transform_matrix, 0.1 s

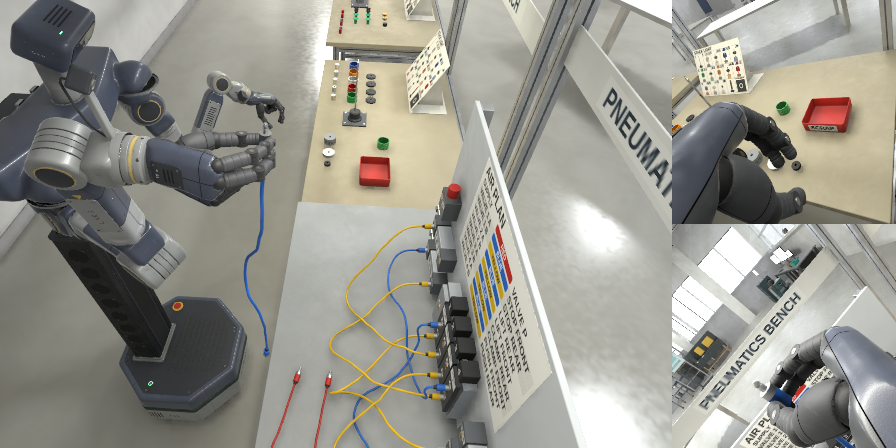R 565 -391 1642, 74 66 -11, 67 -74 -1, 9, tips 15 36 123, 23 61 125, 6 60 124, -10 43 56, -22 42 51. L 412 449 1104, 32 -8 -94, -78 -59 -21, 27, tips 15 -26 124, 23 -68 125, 6 -68 126, -10 -41 66, -22 -39 60. Base. Camera 681 -839 1981, -2 68 -74, 100 5 2
right matrix: 0.094 0.667 0.739 0.565 0.067 -0.744 0.664 -0.391 0.993 -0.014 -0.115 1.642; gripper: 0.009; thumb: 0.015 0.036 0.123; index: 0.023 0.061 0.125; middle: 0.006 0.060 0.124; ring: -0.010 0.043 0.056; little: -0.022 0.042 0.051
left matrix: 0.544 -0.776 0.318 0.412 -0.800 -0.594 -0.082 0.449 0.252 -0.210 -0.945 1.104; gripper: 0.027; thumb: 0.015 -0.026 0.124; index: 0.023 -0.068 0.125; middle: 0.006 -0.068 0.126; ring: -0.010 -0.041 0.066; little: -0.022 -0.039 0.060
base: 0.000 0.000 0.000

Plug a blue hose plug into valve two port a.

right matrix: 0.094 0.669 0.738 0.565 0.069 -0.743 0.665 -0.389 0.993 -0.011 -0.116 1.643; gripper: 0.000; thumb: 0.017 0.055 0.115; index: 0.022 0.050 0.121; middle: 0.005 0.050 0.120; ring: -0.011 0.042 0.056; little: -0.021 0.041 0.052
left matrix: 0.546 -0.775 0.318 0.411 -0.798 -0.596 -0.083 0.451 0.254 -0.209 -0.944 1.104
